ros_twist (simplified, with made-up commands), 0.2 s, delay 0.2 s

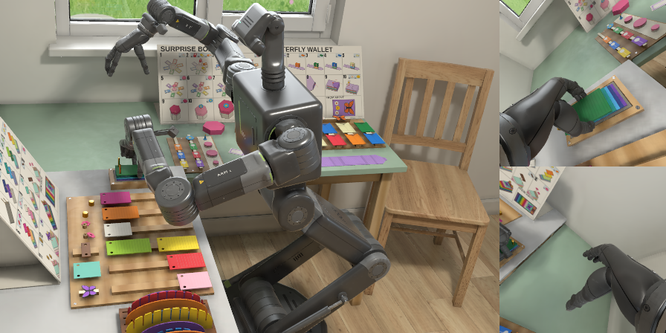R 368 -429 255, 0 0 -100, 100 0 0, 96, tips 15 -12 123, 21 106 124, 4 106 125, -13 107 122, -28 104 102. L 378 -189 38, 0 -2 -100, 7 100 -2, 52, tips 15 -12 124, 24 -79 126, 7 -79 125, -10 -43 56, -22 -41 51. Base. Camera 711 1493 1060, -33 -80 -50, -94 33 10

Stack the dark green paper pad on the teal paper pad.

right_twist: {linear: {x: 0.000, y: 0.000, z: 0.000}, angular: {x: 0.00, y: 0.00, z: 0.00}}
right_gripper: {position: 0.096}
right_thumb: {thumb_x: 0.000, thumb_y: 0.000, thumb_z: 0.000}
right_index: {index_x: 0.000, index_y: 0.000, index_z: 0.000}
right_middle: {middle_x: 0.000, middle_y: 0.000, middle_z: 0.000}
right_ring: {ring_x: 0.000, ring_y: 0.000, ring_z: 0.000}
right_little: {little_x: 0.000, little_y: 0.000, little_z: 0.000}
left_twist: {linear: {x: 0.000, y: 0.000, z: 0.000}, angular: {x: 0.00, y: 0.00, z: 0.00}}
left_gripper: {position: 0.058}
left_thumb: {thumb_x: -0.001, thumb_y: 0.032, thumb_z: 0.001}
left_index: {index_x: 0.001, index_y: -0.022, index_z: 0.001}
left_middle: {middle_x: 0.000, middle_y: -0.023, middle_z: 0.002}
left_ring: {ring_x: 0.000, ring_y: 0.000, ring_z: 0.000}
left_little: {little_x: 0.000, little_y: 0.000, little_z: 0.000}
cmd_vel: {linear: {x: 0.000, y: 0.000}, angular: {z: 0.00}}
